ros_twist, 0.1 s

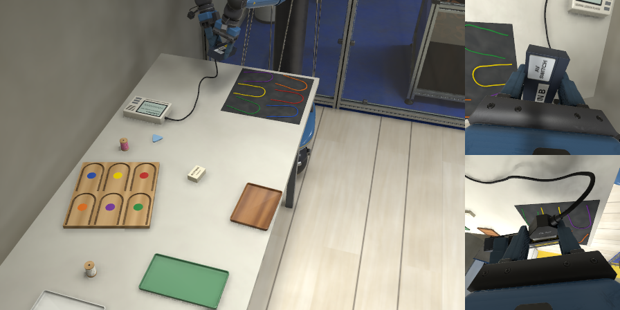R 522 34 184, 19 49 -85, -91 -23 -34, 51. L 597 117 200, 30 -18 -94, 17 -96 24, 58. Base. Camera 1992 1309 1311, -57 -46 -67, -62 78 -1

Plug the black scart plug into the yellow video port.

right_twist: {linear: {x: 0.006, y: 0.024, z: 0.012}, angular: {x: -0.19, y: -0.07, z: 0.01}}
right_gripper: {position: 0.041}
left_twist: {linear: {x: -0.002, y: -0.009, z: 0.002}, angular: {x: -0.02, y: 0.01, z: 0.09}}
left_gripper: {position: 0.048}
cmd_vel: {linear: {x: 0.000, y: 0.000}, angular: {z: 0.00}}
